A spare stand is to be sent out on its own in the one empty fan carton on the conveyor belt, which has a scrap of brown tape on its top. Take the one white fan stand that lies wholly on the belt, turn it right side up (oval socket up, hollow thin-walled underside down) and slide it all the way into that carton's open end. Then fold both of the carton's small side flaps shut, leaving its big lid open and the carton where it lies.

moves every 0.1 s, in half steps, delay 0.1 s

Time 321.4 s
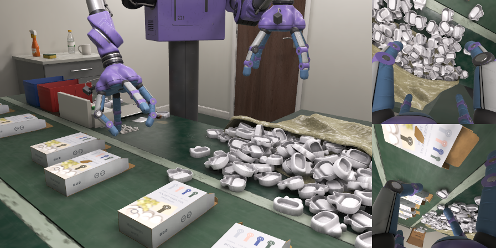C517 R459574481529590467586491550084t500448679i646500658m500552679r354500658 L567536505500600500409500458195t500610679i610500679m500390679r390500679

hold
hold
R504512516504500500500
hold
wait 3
R498494505500502496500
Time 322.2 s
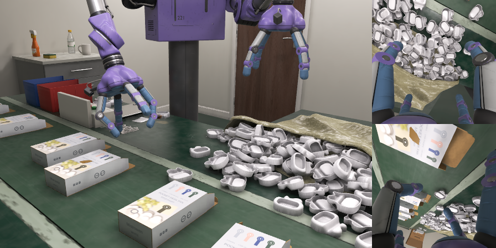C517 R459575484529590468586490550084t500448679i646500658m500552679r354500658 L567536505500600500409500458195t500610679i610500679m500390679r390500679

R494486510500504491500
R486480517497506481500
R481476519495508473500
R482476521490508469500
R487478518488508470500
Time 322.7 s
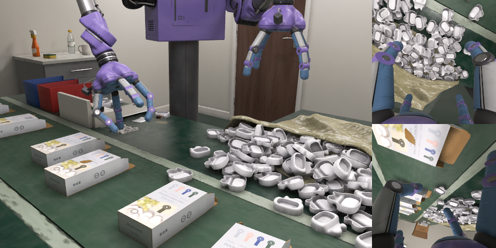C517 R457570487541584464586478546084t500448679i646500658m500552679r354500658 L567536505500600500409500458195t500610679i610500679m500390679r390500679

R492482515488508470500
R496486514487510468500
R495490512489512467500
R497494511490514469500
R498500508492516468500
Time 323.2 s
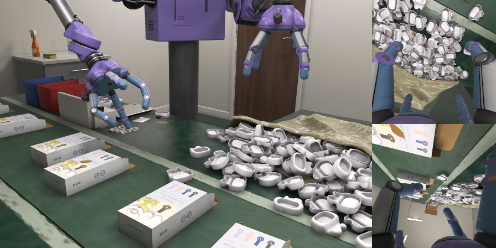C517 R455566490558565452581458541084t500448679i646500658m500552679r354500658 L567536505500600500409500458195t500610679i610500679m500390679r390500679

R494506506496520468500
R496506500502520462500
R503498494497510465500
R513482486493500467500
R526464481490490469500
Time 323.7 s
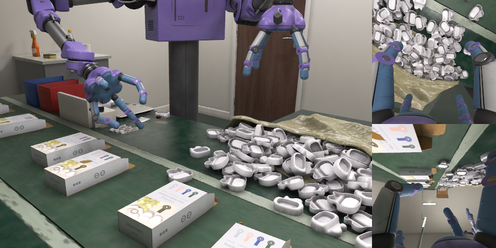C517 R456565490568545442569436532084t500448679i646500658m500552679r354500658 L567536505500600500409500458195t500610679i610500679m500390679r390500679

R536458478490482473500
R540462478490476482500
R540478478493474490500
R540494478497476499500
R540510478502478508500
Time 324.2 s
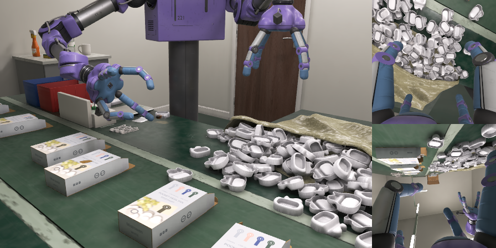C517 R466556485585528455550428548084t500448679i646500658m500552679r354500658 L567536505500600500409500458195t500610679i610500679m500390679r390500679

R538524474507478517500
R538534473511482524500
R537542471514486529500
R534544470515488533500
R531542469515492535500
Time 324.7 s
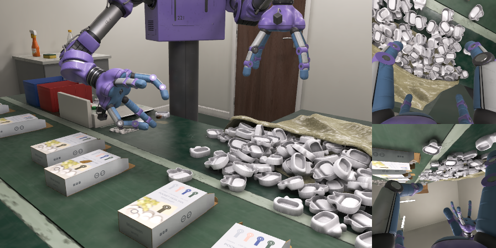C517 R477564478584547472554433551084t500448679i646500658m500552679r354500658 L567536505500600500409500458195t500610679i610500679m500390679r390500679

R527538474513494536500
R524536478514496538500
R520532478514498538500
R519528481511498537500
R519524485509498538500
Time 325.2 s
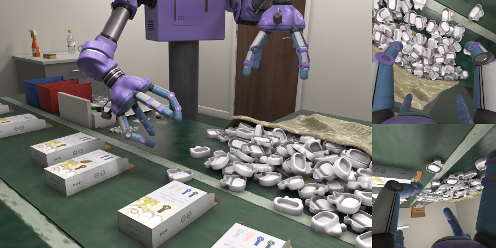C517 R483575472565575484571448547084t500448679i646500658m500552679r354500658 L567536505500600500409500458195t500610679i610500679m500390679r390500679

R519522489508496539500
R520520491505494538500
R520520496505494538500
R523524501503492539500
R529534507502488538500
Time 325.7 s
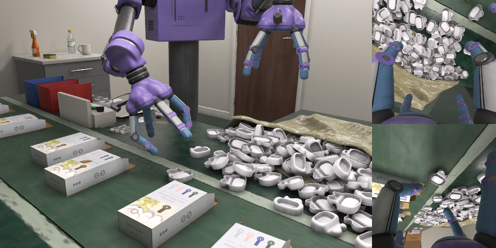C517 R487582470536593491583473548084t500448679i646500658m500552679r354500658 L567536505500600500409500458195t500610679i610500679m500390679r390500679

R532548512501486536500
R535562515499488532500
R534564513499492528500
R524550507499498519500
R513530502498500513500
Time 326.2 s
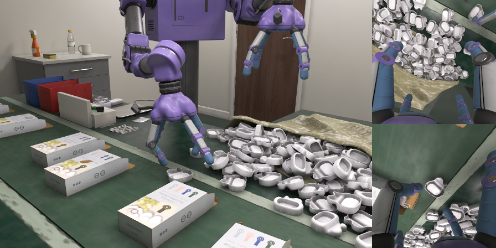C517 R494595473509599493583497556084t500448679i646500658m500552679r354500658 L567536505500600500409500458195t500610679i610500679m500390679r390500679

R504516503
hold
hold
hold
hold
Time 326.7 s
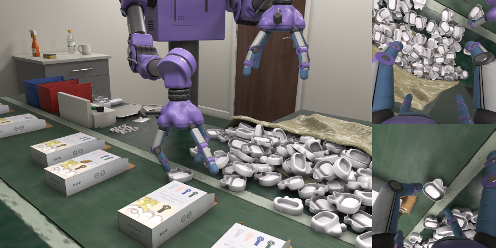C517 R495598473505600492583500556084t500448679i646500658m500552679r354500658 L567536505500600500409500458195t500610679i610500679m500390679r390500679

hold
R496500502
hold
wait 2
R497506499
R495512498
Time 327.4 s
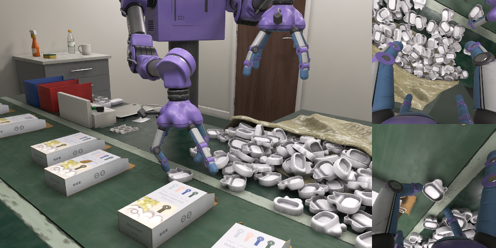C517 R495598473505600492583500556084t500448679i646500658m500552679r354500658 L567536505500600500409500458195t500610679i610500679m500390679r390500679

R493520499
R494528497
R495532498
R497528499
R498522501500500500500
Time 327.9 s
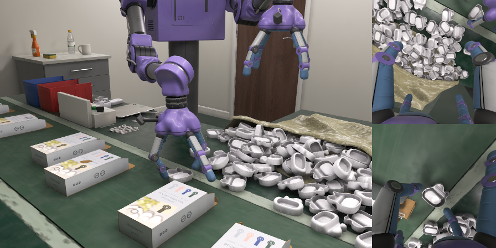C517 R493605473505600493583500556084t500448679i646500658m500552679r354500658 L567536505500600500409500458195t500610679i610500679m500390679r390500679

R502514499
hold
R500502500
hold
Rt500506499m500496500
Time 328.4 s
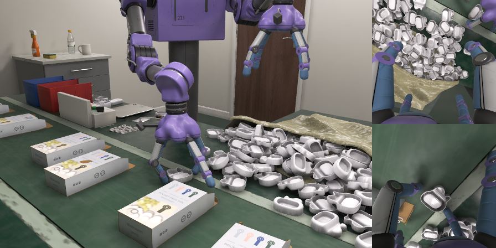C517 R493608473505600493583500556084t500448679i646500658m500552679r354500658 L567536505500600500409500458195t500610679i610500679m500390679r390500679

hold
Rt500506500m500496500
Rt500504500m500496500
Rt500504500m500496500
Rt500505500m500496500
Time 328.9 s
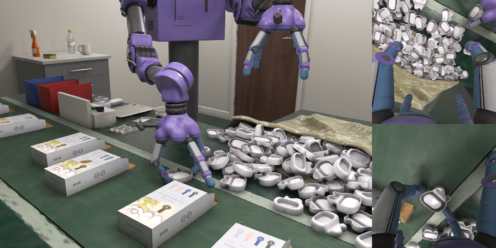C517 R493608473505600493583500556071t500456679i646500658m500546679r354500658 L567536505500600500409500458195t500610679i610500679m500390679r390500679

Rt500501500m500499500
Rt500502499i498500502m500496499r502500502
Ri495500504r507500506
Rt500503499i494500505m500495499r508500506
Ri495500504r507500506
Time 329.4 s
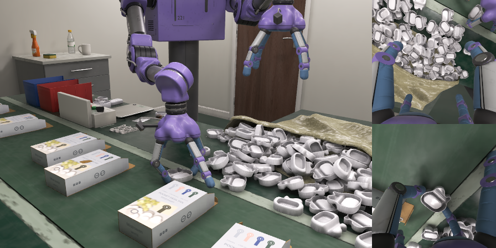C517 R493608473505600493583500556068t500457679i642500661m500545679r358500661 L567536505500600500409500458195t500610679i610500679m500390679r390500679

Ri493500505r507500505
Rr506500504
Rt500502499i499500501m500498499r501500501
Rt500501500i504500497m500501500r495500497
Rt500498500m500502500
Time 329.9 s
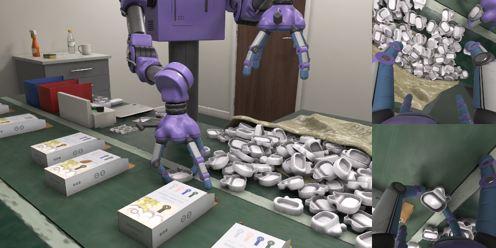C517 R493608473505600493583500556068t500457679i637500665m500545679r365500666 L567536505500600500409500458195t500610679i610500679m500390679r390500679

Rt500497500i503500498m500503500
Rm500502500r499500499
Rt500497500i502500498m500501500r497500497
Ri503500497m500499500r495500496
R502500499i504500496r495500496
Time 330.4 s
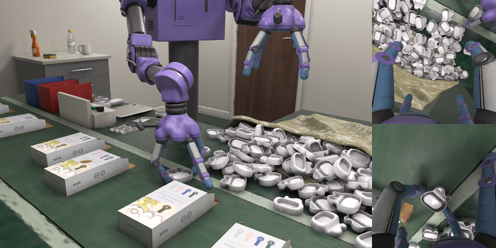C517 R493608473505600493583500556075t500454679i641500662m500548679r363500665 L567536505500600500409500458195t500610679i610500679m500390679r390500679

R503498496t500505500i505500496m500495500r492500493
Rt500505500m500495500
R500500500t500505500i501500499m500495500
Rt500501499m500498499
Rt500503499i497500502m500495498r500500499
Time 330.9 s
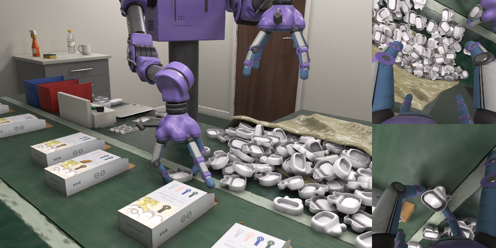C517 R493607472505600492583500556068t500457679i646500657m500544679r357500660 L567536505500600500409500458195t500610679i610500679m500390679r390500679

Ri493500506r502500501
Rt500504499i493500506m500495499r503500502
Ri493500506
Ri493500505r498500498
hold
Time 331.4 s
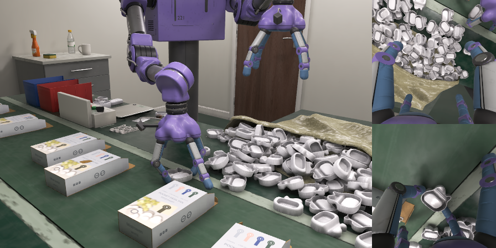C517 R493607473505600493583500556067t500457679i638500664m500544679r365500667 L567536505500600500409500458195t500610679i610500679m500390679r390500679

hold
R500488500i498500501r495500496 L503502505499500503500
R500474500 L507506510497500504500
R500452500 L514512517498500508500
R500438500 L519514522495500512500
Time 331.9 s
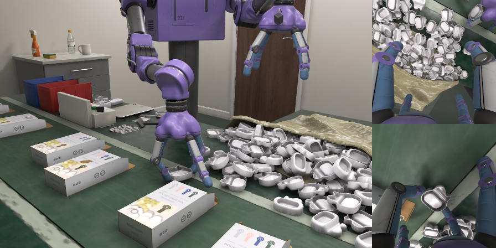C517 R493604473505600492583500556067t500457679i632500668m500544679r366500668 L568537506498600499409498458195t500610679i610500679m500390679r390500679

R503428501502500499500 L523514526495500512500
R512430505504500495500 L522516529495500512500
R527442512508502486500 L520516528496498514500
R545454521513504477500 L522518529496498514500
R560462527516504471500 L524516528494500515500
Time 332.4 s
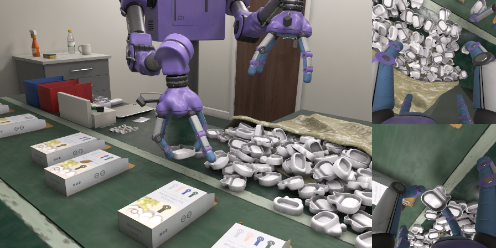C517 R498587475512599496583493555067t500457679i632500668m500544679r366500668 L573541513486599493411485458195t500610679i610500679m500390679r390500679

R569468531517504468500 L522516527494500515500
R573470533518504465500 L522516527496500514500
R574470535519504464500 L522518527496500514500
R573472533519504464500 L524518528495500512500
R573472533519504464500 L522516529495500512500
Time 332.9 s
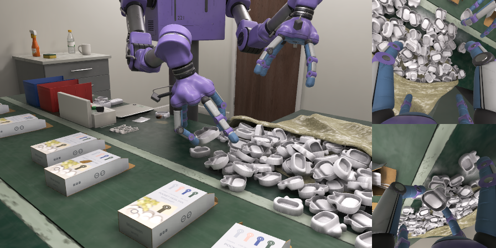C517 R517578484540591510578461548067t500457679i632500668m500544679r366500668 L578545521474596487413471460195t500610679i610500679m500390679r390500679

R572472536519504464500 L521516525496500514500
R572472536519504464500 L520516523496500514500
R573472533519504464500 L517512518496500509500
R573472533518506465500 L509508513498498505500
R573474533518506465500 L506504506499498503500
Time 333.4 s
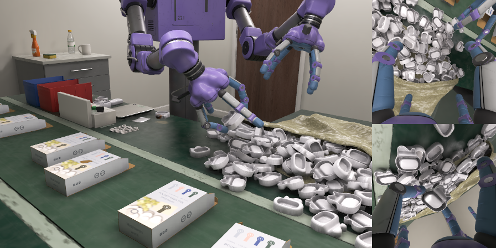C517 R537569495566572522563431536067t500457679i632500668m500544679r366500668 L583548527465592482417461461195t500610679i610500679m500390679r390500679

R572474536518504465500
R568474533518504465500 L500500500
R565476531517504468500
R552482524513504474500
R534486516507502483500
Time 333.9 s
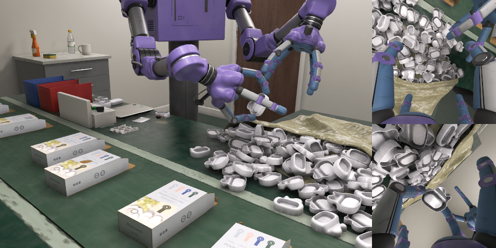C517 R556562504584545529541411520067t500457679i632500668m500544679r366500668 L583549527464592482417460461195t500610679i610500679m500390679r390500679

R515494508504502491500
hold
R500502500500500500500
hold
hold
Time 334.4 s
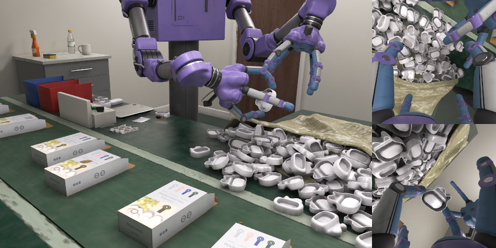C517 R559560506587540529536408518067t500457679i632500668m500544679r366500668 L583549527464592482417460461195t500610679i610500679m500390679r390500679

hold
L498500501
hold
L498500501
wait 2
L495510498
L488524495
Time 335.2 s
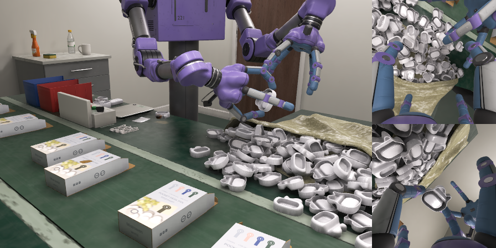C517 R559560506587540529536408518067t500457679i632500668m500544679r366500668 L583549527464592482417460461195t500610679i610500679m500390679r390500679

L481542490
Rt500503499m501495498r496500497 L477552487
L476558490
L480554493
L491542496
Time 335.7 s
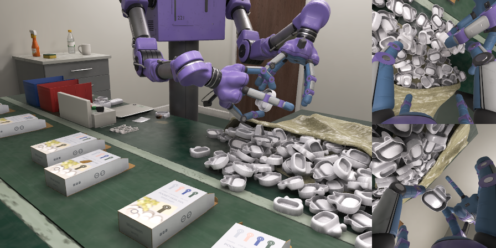C517 R559560506587540529536408518067t500457679i632500668m501544679r365500667 L578560525464592482417460460195t500610679i610500679m500390679r390500679

L503530501
L511518508500500500500
L516512512
L520510512
L521510509
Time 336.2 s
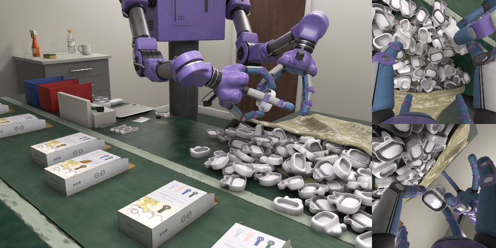C517 R559560506587540529536408518067t500457679i632500668m501544679r364500666 L579568526464592482417460461195t500610679i610500679m500390679r390500679

L522510506
L523510505
L524510503
L524508498
L524508494
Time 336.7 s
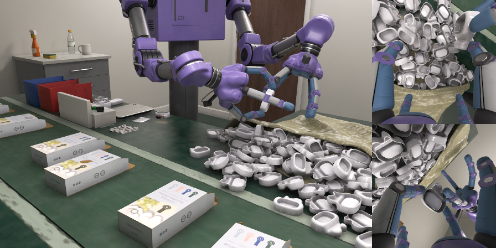C517 R559560506587540529536408518067t500457679i632500668m501544679r364500666 L585570528464592482417460461195t500610679i610500679m500390679r390500679

L522508490
Rm499495499 L520506487
L521504484
L520504482
L517502481
